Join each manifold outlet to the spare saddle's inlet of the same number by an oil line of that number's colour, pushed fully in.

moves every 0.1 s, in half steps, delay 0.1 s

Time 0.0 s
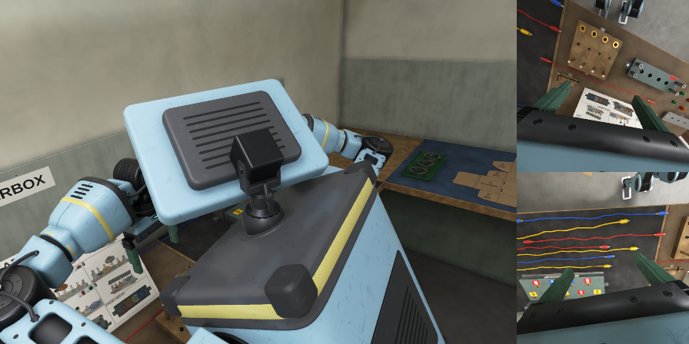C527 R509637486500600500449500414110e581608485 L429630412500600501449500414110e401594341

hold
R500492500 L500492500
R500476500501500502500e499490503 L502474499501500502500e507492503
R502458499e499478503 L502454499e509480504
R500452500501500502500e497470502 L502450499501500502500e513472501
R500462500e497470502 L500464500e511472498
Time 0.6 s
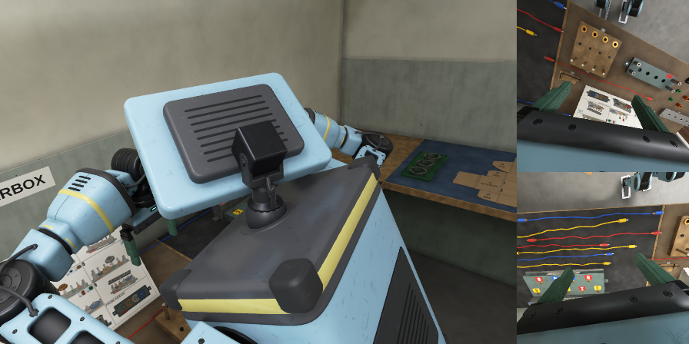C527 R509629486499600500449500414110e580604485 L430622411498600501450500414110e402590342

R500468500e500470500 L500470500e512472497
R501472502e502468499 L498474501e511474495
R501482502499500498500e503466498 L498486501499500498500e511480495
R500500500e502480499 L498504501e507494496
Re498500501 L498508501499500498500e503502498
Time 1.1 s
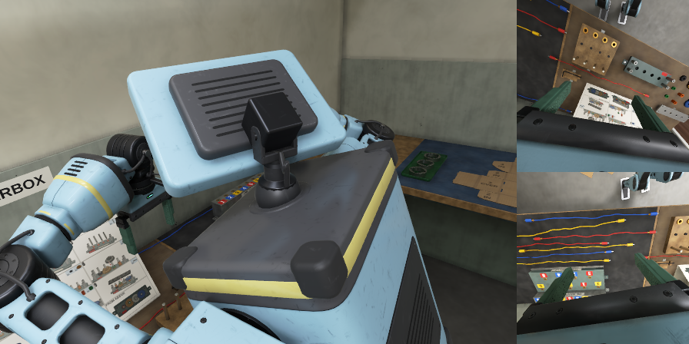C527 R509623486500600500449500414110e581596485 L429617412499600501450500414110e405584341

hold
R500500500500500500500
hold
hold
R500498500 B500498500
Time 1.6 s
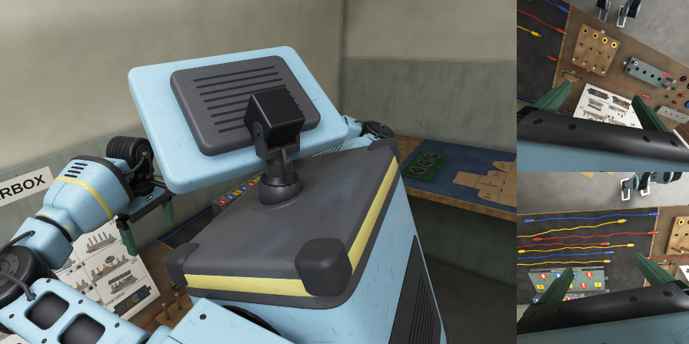C527 R509624486500600500449500414110e580597485 L429617412500600501450500414110e405585341

B500496499
B500493499
B500490498
B500488498
B500486497
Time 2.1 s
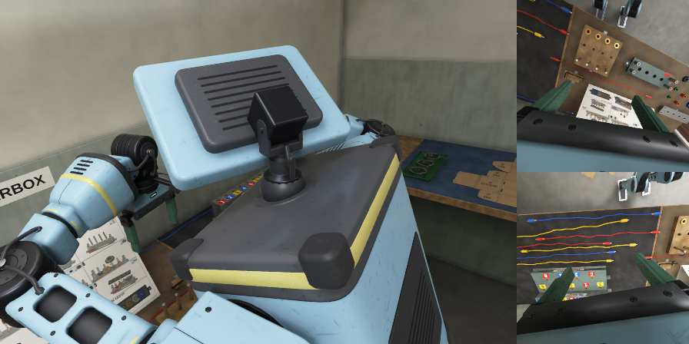C527 R512624489500600500448500414110e583597488 L432617416500600501449500414110e407584345

B500484497
B500481497
B500479497
B500477496
B500475496
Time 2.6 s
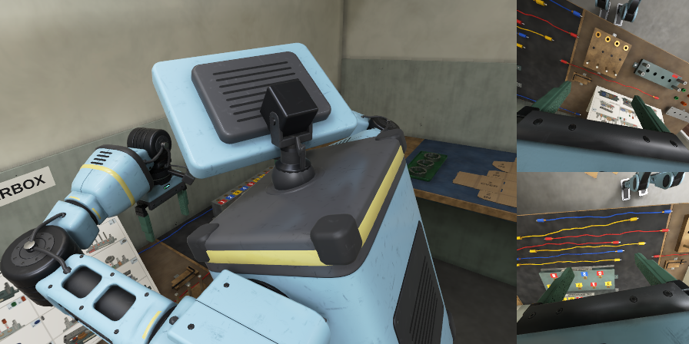C527 R519624498500600500447500415110e590597497 L438617426500600501448500415110e412584355

B500473495
B500472495
B500470495
B500468495
B500467494
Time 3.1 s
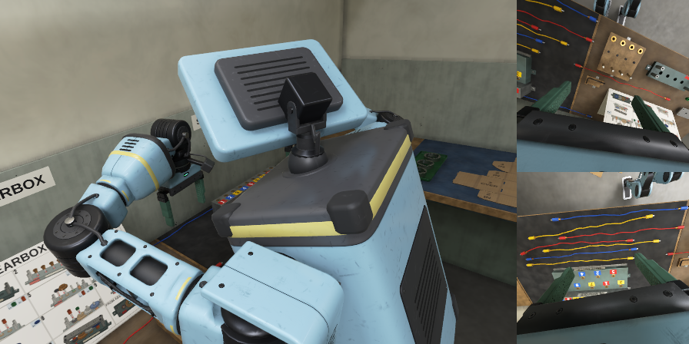C527 R529624512500600500446500416110e601597509 L447617440500600501447500415110e420584371

B499465494
B499464494
B500463493
B500462493
B500461493
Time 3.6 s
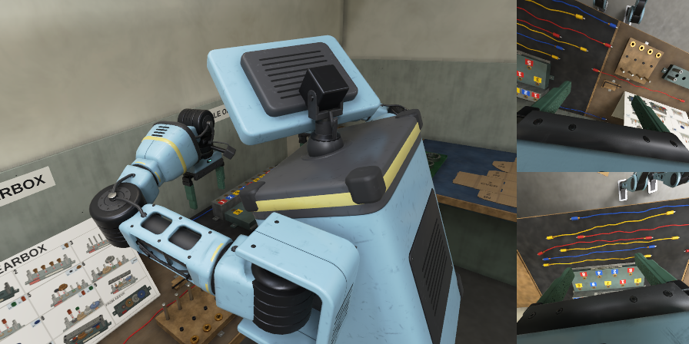C527 R542624526500600500444500417110e612597520 L458617457499600501445500417110e429584386

B500461493
B500460493
B500459493
B500459493
B499459493
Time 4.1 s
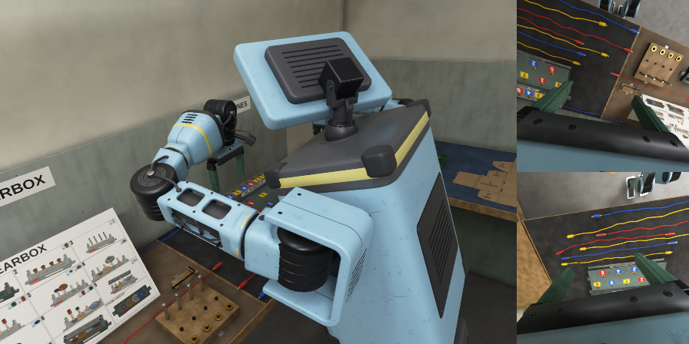C527 R559624546500600500442500419110e630597539 L473617479500600501442500418110e443584411

B499460493
B500460493
B500460493
B500460493
B500461493
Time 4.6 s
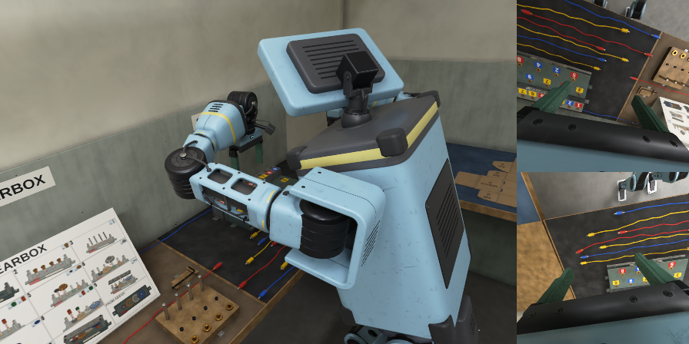C527 R576624564500600500440500420110e647597555 L488617499500600501440500420110e456584431

B500462493
B500463494
B500464494
B499465494
B499466494
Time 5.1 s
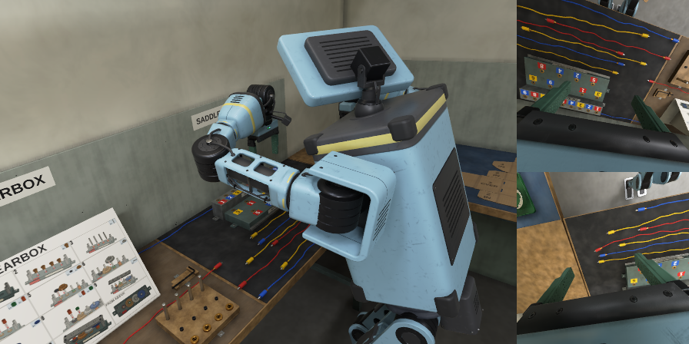C527 R589624578500600500438500422110e659597566 L500617515500600501438500421110e466584447

B500467494
B500469495
B500471495
B500473495
B500475496
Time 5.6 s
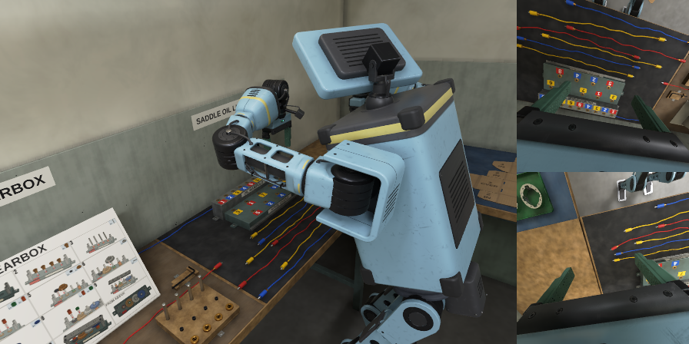C527 R604624592500600499436500423110e675597580 L514617531500600501437500423110e479584465

B500477496
B500479496
B500481497
B500483497
B500486497
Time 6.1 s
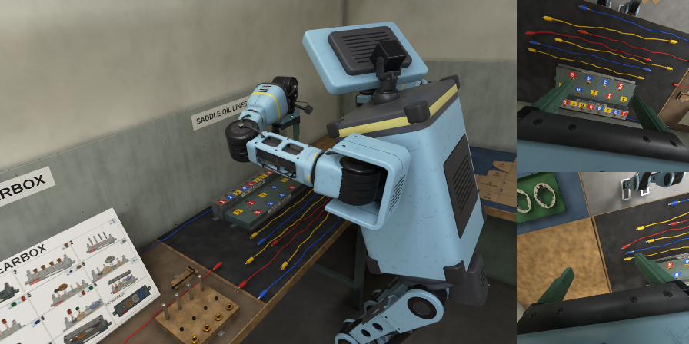C527 R612624599500600499435500424110e682597586 L521617540500600501436500423110e485584473

B500488498
B500490499
B500492499
B500495499
hold
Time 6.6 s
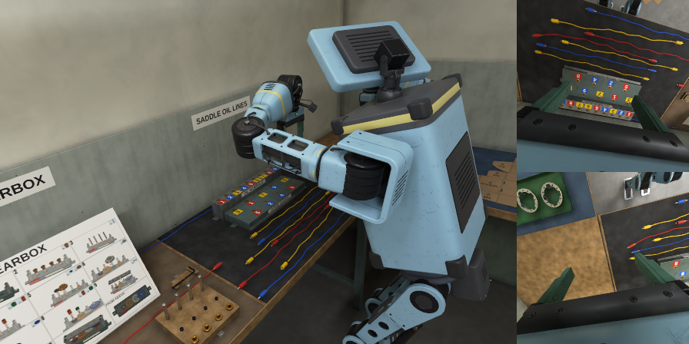C527 R617624604500600499435500424110e687597591 L525617545499600501435500424110e489584479

hold
hold
hold
L506502501499500498500
L510502501500500496500
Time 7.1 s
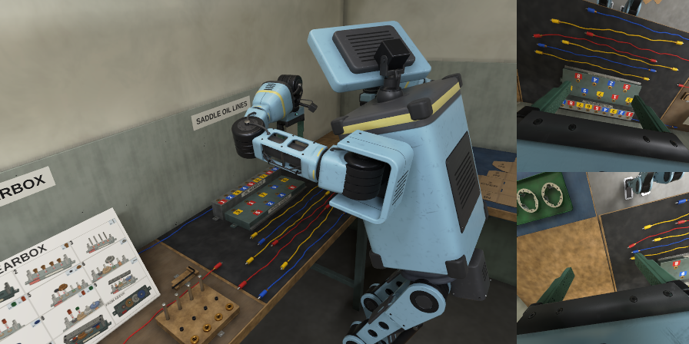C527 R617624604500600500435500424110e687597591 L526617545500600500435500424110e489585480

L514504500500500493500e499498498
L520506502500500488500e498496497
L527506502499498484500e498498497
L532506501500498481500e498500497
L538506500500498478500e498498497
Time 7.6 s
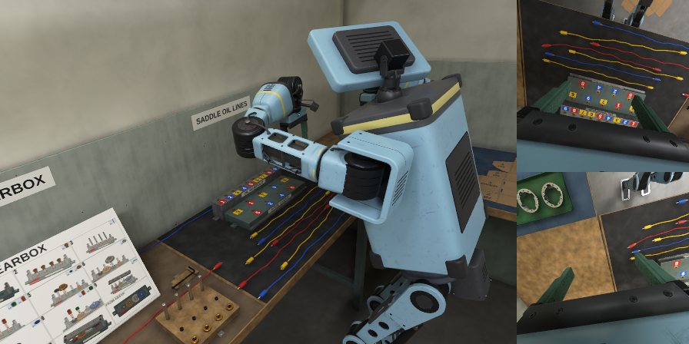C527 R617624604500600500435500424110e687597591 L531619545510600500436507423110e489584479

L543506501498496475500e498498497
L549504502496494472500e499498498
L553500502497492469500e498498497
L556496502497488466500e497498495
L559492503495486463500e497498495
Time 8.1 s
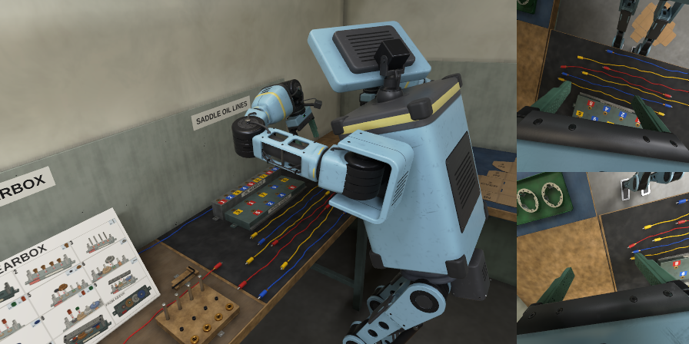C527 R617624604500600500435500424110e687597591 L545619546538593500446522419110e488584478

L561488506494484461500e498498497
L561482511492480458500e497500495
L559474515491478456500e497498495
L555470520490474454500e496498493
L549466526487468454500e495498492
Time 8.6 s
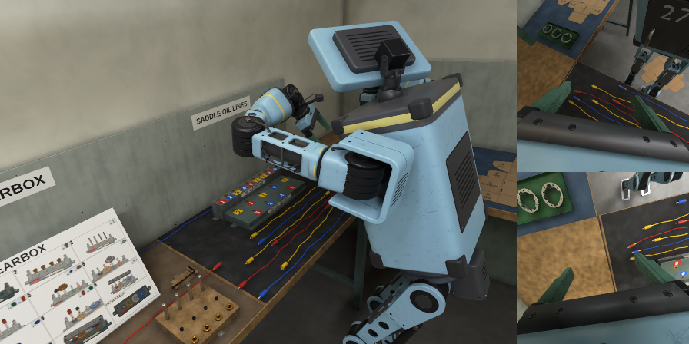C527 R617624604500600499435500424110e687597591 L561614549570571504473532409110e488583477

L540460534483464451500e496498493
L530458543482460450500e495498492
L519458552481456451500e495498492
L507460560477452453500e497498495
L496466569476450454500e498500497
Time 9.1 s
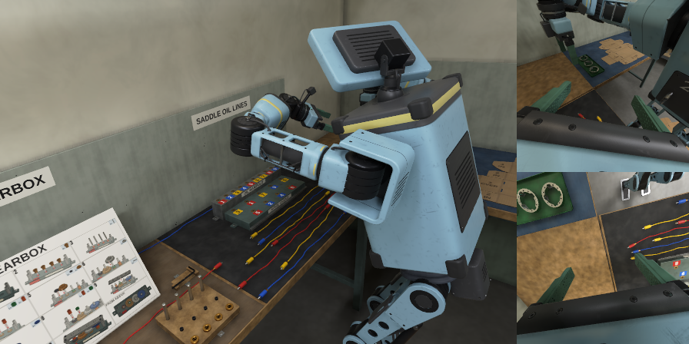C527 R617624604500600500435500424110e687597591 L568604559588540523517519403110e487582476

L489476576477446456500e500498500
L484490579475444461500e503496505
L478504578475446468500e507492507
L476516574477448475500e511494514
L475528568478448481500e514492515
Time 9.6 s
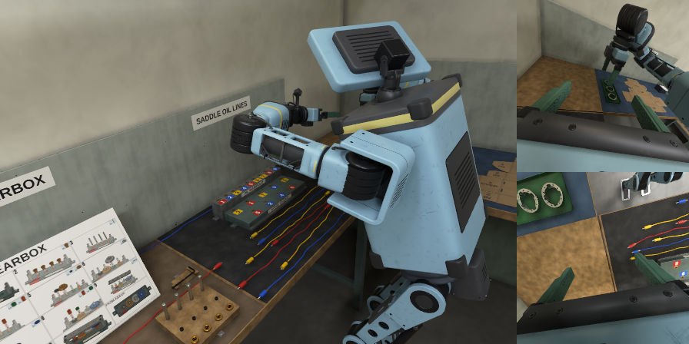C527 R617624604500600500435500424110e687597591 L563601582576519563565482427110e488580478

L469546560475446487500
L464554551473446491500
L457566541472446494500
L450574529471446499500e516494518
L443582515468446502500e516496518
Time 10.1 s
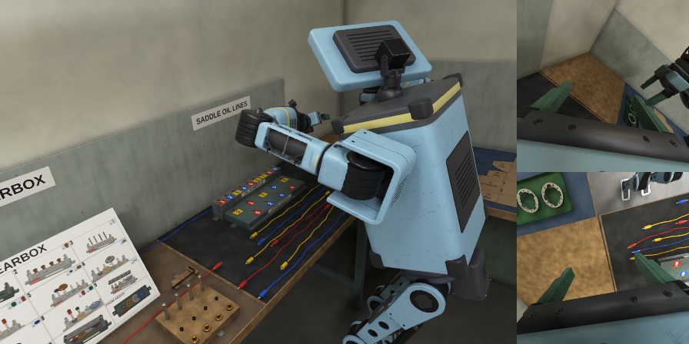C527 R617624604500600500435500424110e687596591 L554614594544530585587463468110e492579482

L436588500464446504500e517490515
L428588487464444504500e517492515
L415590471463442502500e512496511
L406588456463436498500e509492506
L395582439462428493500
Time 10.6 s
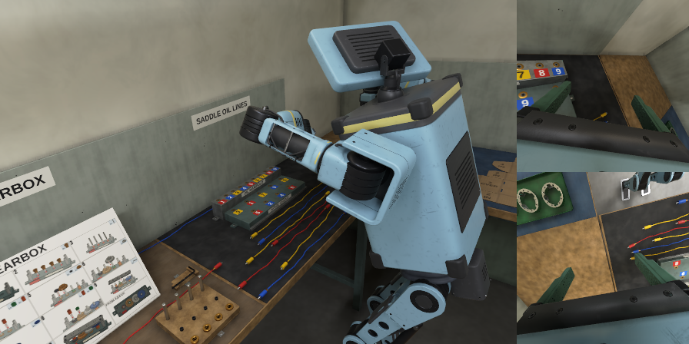C527 R617624604500600500435500424110e687597591 L532640589494561579587464535110e496577486

L390578423464422492500
L389572407467418490500e495502496
L391564396471416492500e493500493
L400552388475416494500e493500493
L413542382478418500500e490508492
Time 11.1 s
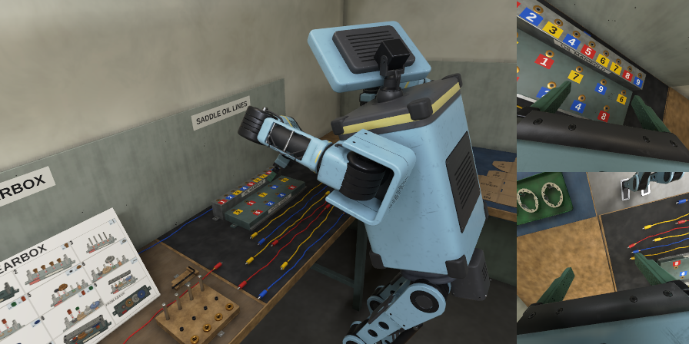C527 R617624604500600500435500424110e687597591 L503659564454580538534476591110e494578484

L427532381479422504500e489508490
L439524382478426507500e494504494
L451512386480432510500
L461504394481438512500
L470500401481444515500
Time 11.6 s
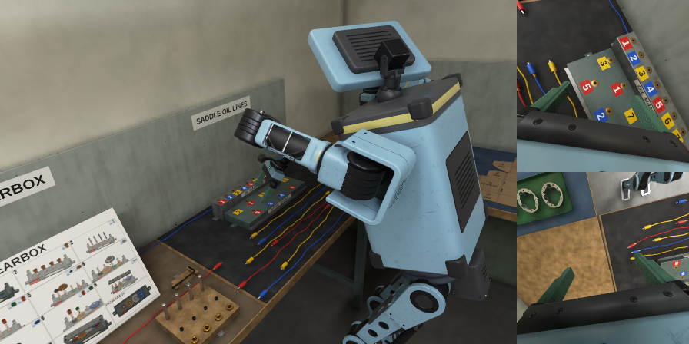C527 R617624604500600500435500424110e687597591 L488664533440579487471494596110e492580482

L475494409482450516500
L484490418484456515500e497498495
L488488429485462514500e498498497
L492486439485468514500
L495488447487472513500
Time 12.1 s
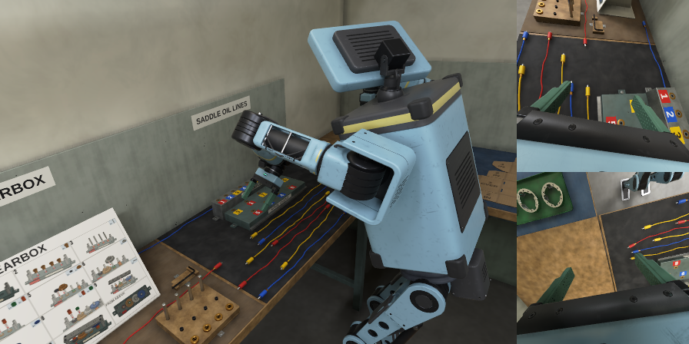C527 R617624604500600500435500424110e687597591 L484662512442566453437500578110e490580480

L497486457489476512500
L497488466491482508500
L500490474493486507500
L501492483494490506500
L499496491
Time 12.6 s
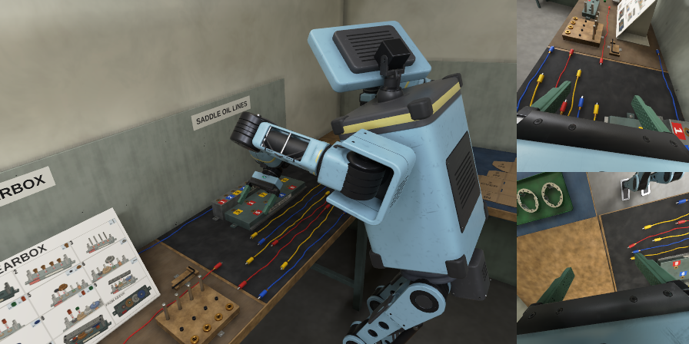C527 R617624604500600500435500424110e687597591 L483659504446558440426500567110e490581479

hold
hold
hold
R497506499498496501488 L500512500500500500484
R492512498497492502460 L502526499500500500460
R482522495493486504466 L502550499500500500460
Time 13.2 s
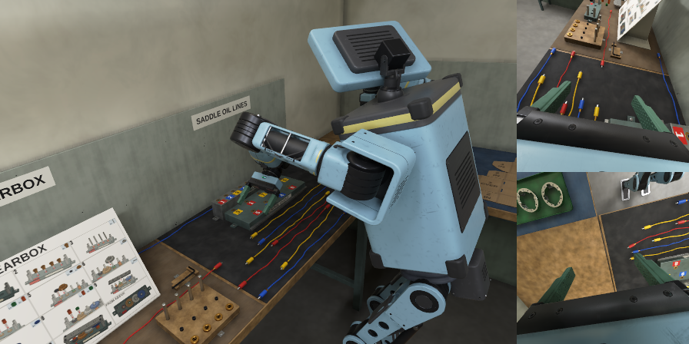C527 R616625604500600499436499423093e687597591 L483660503446557439425500566103e490583480

R474528493491480508460 L500568500500500500460
R463536490489474509469 L500578500500500500460
R459538488489470509500 L500570500
R473526491493480504500 L500544500
L500516500
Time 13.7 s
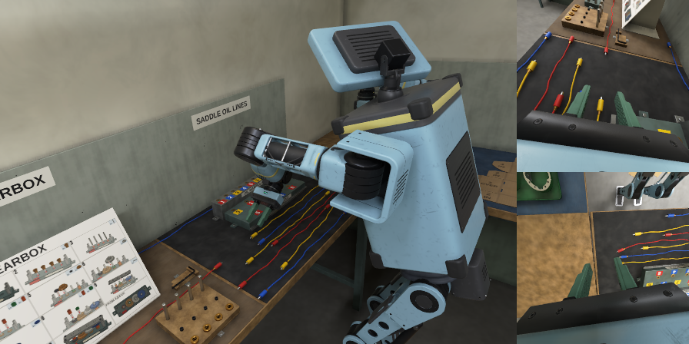C527 R608633601495599489454488412040e685594592 L483678503446557438425500566042e491596483

hold
hold
hold
hold
hold
hold
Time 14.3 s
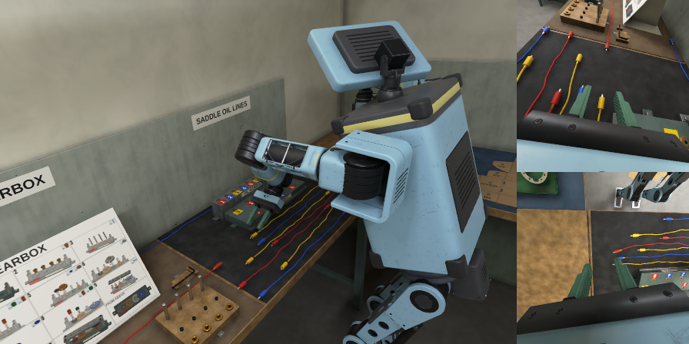C527 R608633601495599489455488412040e685594592 L483678503446557439425500566042e491596483

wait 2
Re500510500
Le503494505
Re501498497
R501496502e502496499
Re501502497
